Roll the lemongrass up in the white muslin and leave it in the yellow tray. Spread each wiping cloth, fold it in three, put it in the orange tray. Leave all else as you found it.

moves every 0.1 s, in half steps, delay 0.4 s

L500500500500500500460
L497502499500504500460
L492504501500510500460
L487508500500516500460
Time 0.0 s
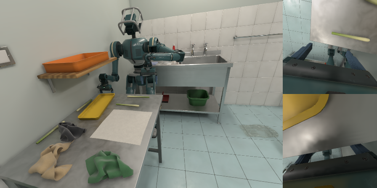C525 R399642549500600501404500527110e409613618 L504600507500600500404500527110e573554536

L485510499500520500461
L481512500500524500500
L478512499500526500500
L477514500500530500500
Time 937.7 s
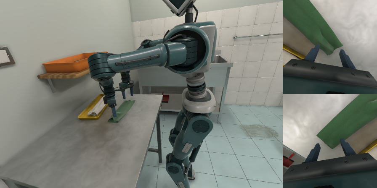C525 R461617485499600496434496425066e507526536 L443616429500600504523503403066e461524363

R500502500500472500500 L496500499500528500500
R502500499499476503500 L497500499503526501500
R500500500499480503500 L497500499503520501500
R500500500500486500500 L499500498500514500500
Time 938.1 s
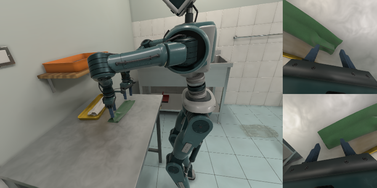C525 R461617484499600496457496410066e507527536 L442616429501600504495504400066e461525363

R500500500500492500500 L500500500500508500500
hold
R500500500500500500500
hold
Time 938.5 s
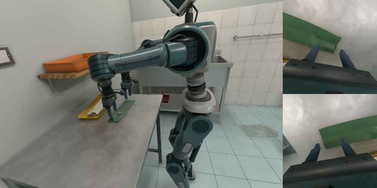C525 R461617484499600495473495404066e507527537 L441616428501600505478505403066e461525362

L500500500500500500492
R500504500 L500500506
R500506500500502500500 L503500514502502499500
R499508503e497498497 L505500520506504498492e499498509
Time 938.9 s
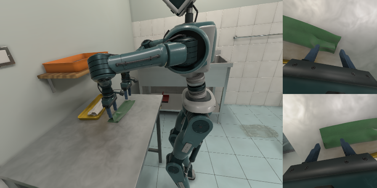C525 R461617484499600495475495403066e507527537 L441616428501600505475505403066e461525362

R499508503500504500500 L504500524506506498500
R499508503500504500500 L505500528506506498492
R499512503500504500500 L507502533508506497500
R499512503 L508502535508506497492
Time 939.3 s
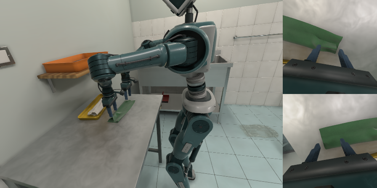C525 R461618485499600495474495403066e507527536 L442616431502600507474507404050e461525364

R498512501500502500500 L508504535508504497500
R498512501 L507506533506502498492
R500512500 L507508533
R500512500 L507510532503500501492
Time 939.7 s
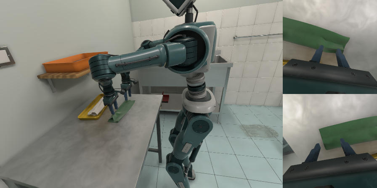C525 R460620485499600495472495404066e506528536 L443616438504599512470512405035e460527367

R500514500 L505514528504500499500
R500514500 L505516521504500499492
R500512500 L503516516
R500512500 L503520508500500500496
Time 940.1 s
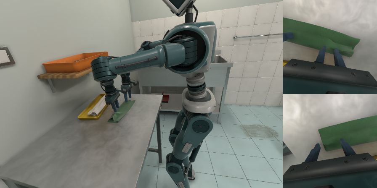C525 R460623485499600495471495404066e506530535 L444618445505599515469515406019e460529372

R500512500 L501522502e501508510
R500512500 L500520500e501504508
R500510500 L500516500
R500508500 L499514498
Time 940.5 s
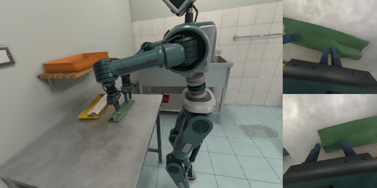C525 R460625485499600495471495404066e506532535 L445621448506599516469517406004e460533375

L499510496
R500502500
hold
hold
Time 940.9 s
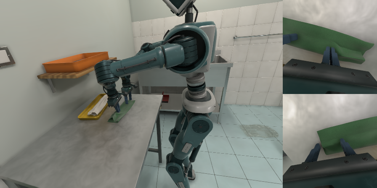C525 R460628485499600495471495404066e506533534 L445625448506599516469517406004e460534376

L500500500
hold
R500502500
R500504500
R500504500
R500504500
R500506500
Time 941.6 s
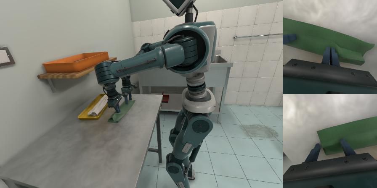C525 R460628485499600495471495404066e506533534 L445626448506599516469517406004e460534376

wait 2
L498500494498500501540
L496500489496500501540
L495500485494500502540
L495502480494498502540
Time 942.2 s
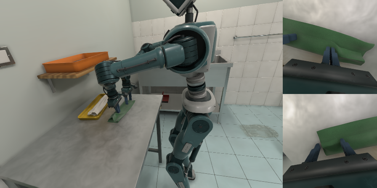C525 R460628485499600496471496404066e506534534 L445626448506599516469517406004e460534376

L495500479494498502540
L494500477492500503535
L494500477
L493500475496500501500
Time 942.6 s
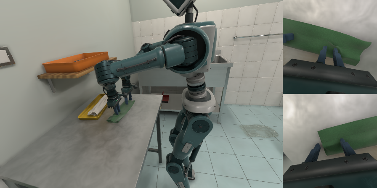C525 R460628485499600496471496404066e506534534 L445626445504599513469513406031e460533375

L493500473496500501500
L496500476496500501500
L496502476496500501500
L494502477
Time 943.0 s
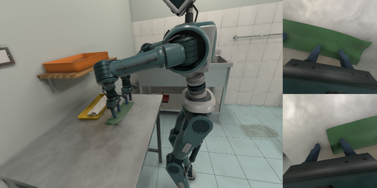C525 R460628485499600496471496404066e506534534 L443626440503600509469509405066e460532372

L494500477498500501500e500490487
L494500477498500501500
L495500479
L495502480498500501500
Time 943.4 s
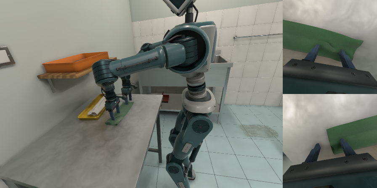C525 R460628485499600496471496404066e506534534 L442626434502600507469507405066e461532369

L497500484
L496500489
hold
hold
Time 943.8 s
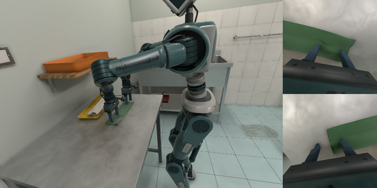C525 R460628485499600496471496404066e506534534 L442626430501600505469506405066e461530366

hold
hold
hold
hold
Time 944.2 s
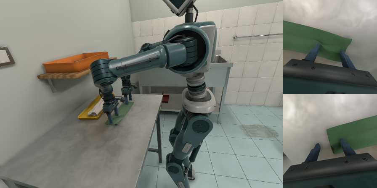C525 R460628485499600496471496404066e506534534 L441626428501600505469505405066e461530365

hold
R500498500498502501500 L501496502
R500490500 L500490500500498500500
R499480498499502503500 L500482500
R499474496499502503500 L499480498500498500500
R496478489498502501500 L497484492
R494486481 L497488486499498498500
R492490475 L496490482
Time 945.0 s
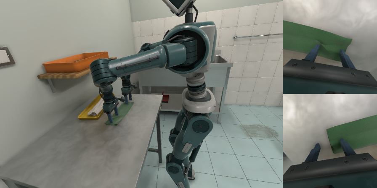C525 R460627485499600495470495405066e506532535 L441624428501600505470505405066e461529365

R492490475 L495492480500500500500
R493492479 L496494482
R495494485 L497496486
R497498491
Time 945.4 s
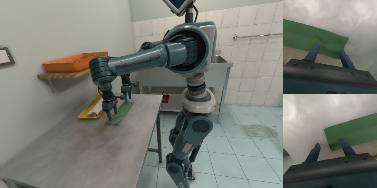C525 R459623482498600494469494405066e505531533 L441621426502600505471505404066e461527362

hold
R500500500
hold
hold
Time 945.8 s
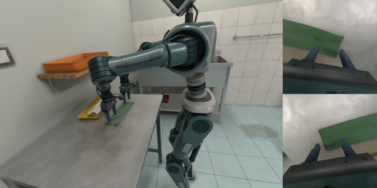C525 R458621478498600494469494405066e504531531 L440620423502600505471505404066e462526359

R501506502 L500506500
R501512502 L501512497500498500500
R501516502 L501518497
R500518500502498499500 L501520496500498500500
R501520502 L499522498500498500500e499508509
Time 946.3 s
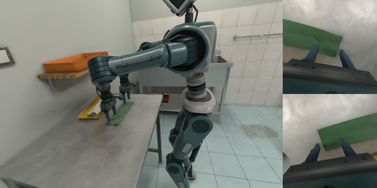C525 R458622478498600494469494405066e504531531 L440620423502600505471505404066e462527359

R501518502500498500500 L499520498500496500500e499504509
R499516503500498500500 L501518497
R500514500 L501514497
hold
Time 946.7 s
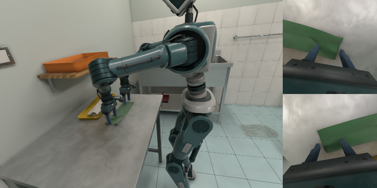C525 R458625478498600495470495405066e503533530 L440624422502600505473505404066e462529360

hold
hold
hold
hold
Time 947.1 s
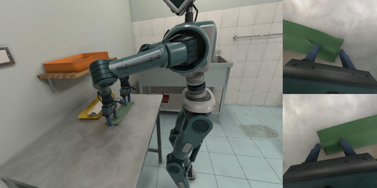C525 R458628478499600495471495404066e503535529 L440627422502600505474505404066e462530361

R500502500 L500502500
R500506500 L500504500
R500508500 L500506500
R500508500 L498506501
L498506501
R500506500
hold
